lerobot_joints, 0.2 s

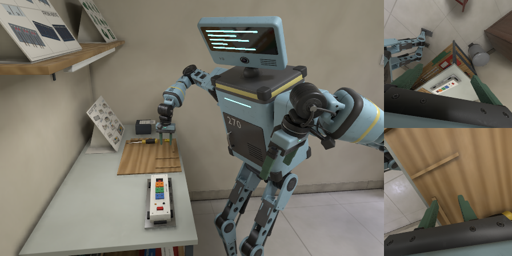R joints 66 103 -82 127 -105 57 -25, 251 -487 75, 0 0 -100, 81 -59 0, 45. L joints 10 93 34 119 116 -99 -44, 341 401 362, 5 -25 -97, 98 18 0, 110. Torso joints 462. Base. Camera 881 819 715, -50 -79 -35, -85 52 2
{"right_j1.pos": 66.4, "right_j2.pos": 103.0, "right_j3.pos": -82.1, "right_j4.pos": 126.6, "right_j5.pos": -104.7, "right_j6.pos": 57.2, "right_j7.pos": -25.3, "right_grip.pos": 41, "left_j1.pos": 9.9, "left_j2.pos": 93.5, "left_j3.pos": 34.1, "left_j4.pos": 118.7, "left_j5.pos": 116.2, "left_j6.pos": -99.4, "left_j7.pos": -44.0, "left_grip.pos": 100, "t1.pos": 462.3, "forward.pos": 0.0, "left.pos": 0.0, "turn_left.pos": 0.0}

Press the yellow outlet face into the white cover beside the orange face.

{"right_j1.pos": 65.8, "right_j2.pos": 108.6, "right_j3.pos": -85.3, "right_j4.pos": 122.6, "right_j5.pos": -100.1, "right_j6.pos": 51.7, "right_j7.pos": -34.3, "right_grip.pos": 41, "left_j1.pos": 10.1, "left_j2.pos": 93.6, "left_j3.pos": 34.2, "left_j4.pos": 118.7, "left_j5.pos": 116.3, "left_j6.pos": -99.5, "left_j7.pos": -43.9, "left_grip.pos": 100, "t1.pos": 461.7, "forward.pos": 0.1, "left.pos": 0.1, "turn_left.pos": 0.0}
